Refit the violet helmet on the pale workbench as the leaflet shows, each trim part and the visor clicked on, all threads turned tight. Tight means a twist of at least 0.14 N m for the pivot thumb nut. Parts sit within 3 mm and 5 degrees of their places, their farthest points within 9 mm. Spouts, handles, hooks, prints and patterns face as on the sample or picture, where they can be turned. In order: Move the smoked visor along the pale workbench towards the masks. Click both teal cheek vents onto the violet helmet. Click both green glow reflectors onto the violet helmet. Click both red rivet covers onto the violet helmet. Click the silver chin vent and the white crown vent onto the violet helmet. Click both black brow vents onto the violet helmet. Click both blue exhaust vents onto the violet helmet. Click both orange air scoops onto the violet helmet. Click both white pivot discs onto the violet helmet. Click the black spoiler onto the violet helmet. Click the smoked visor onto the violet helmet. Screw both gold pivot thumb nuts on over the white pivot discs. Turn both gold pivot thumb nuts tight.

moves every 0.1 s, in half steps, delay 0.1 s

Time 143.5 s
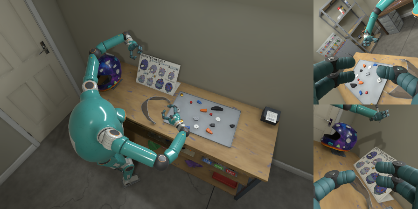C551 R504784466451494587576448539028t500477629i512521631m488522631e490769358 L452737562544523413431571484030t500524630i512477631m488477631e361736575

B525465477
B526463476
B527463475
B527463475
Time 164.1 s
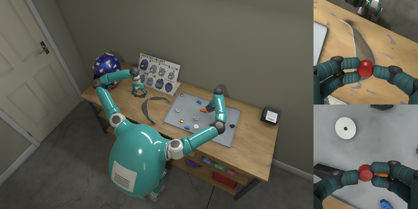C551 R601834496500600500402500479016t500482629i512515631m488515631e588784423 L450795506508598480401511513016t500518629i512484631m488485630e374756509

R502474499 L562414476474498491500e552454500
R501476502 L567420492472498490500e561472512
R501478502 L564430503471498488500
R500480500 L554446506471500488500
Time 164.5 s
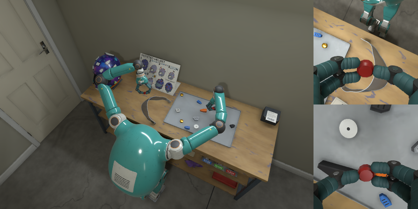C551 R601828496500600500402500479016t500482629i512515631m488515631e587782423 L464775499516591462402520508016t500518629i512484631m488485630e384746508

R500486500 L536464501476500489500
R500490500 L520480498482500491500
hold
hold
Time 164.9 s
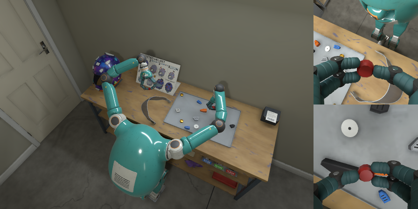C551 R601825496500600500402500479016t500482629i512515631m488515631e587780424 L473766499522581446404529504016t500518629i512484631m488485630e392745511

L500500500
hold
hold
B500502500
B500504500
